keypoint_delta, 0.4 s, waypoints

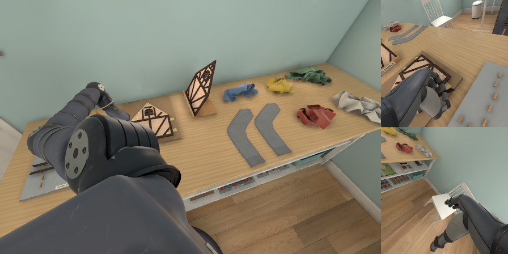R 505 246 -317, 0 100 0, 82 0 58, 96, tips 15 -12 123, 21 106 124, 4 106 125, -13 107 122, -28 104 102. L -343 605 466, -18 95 -25, -97 -13 18, 0, tips 17 -35 106, 19 -55 108, 6 -43 69, -10 -41 61, -21 -40 55. Base. Head 55 50. Camera 654, 0 77 64, 100 0 0

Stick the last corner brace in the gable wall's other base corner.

R500500499 L531502490483499518472496498t500497499i500502499m500500500r500500500l501500501 E495499
